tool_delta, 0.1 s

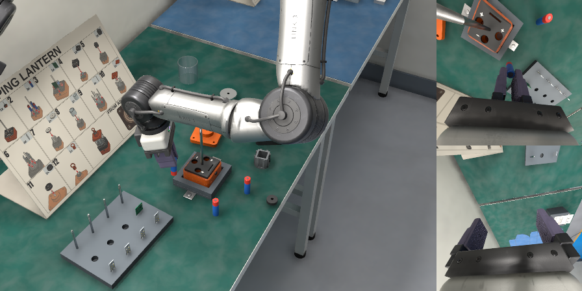R -445 687 726, 0 100 0, 88 0 -47, 94. L -121 932 911, 21 98 -3, -7 -1 -100, 13. Base. Camera 1046, -1 70 71, 100 1 0

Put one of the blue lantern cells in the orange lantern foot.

R500500500 L525462504495504526496 B500500500
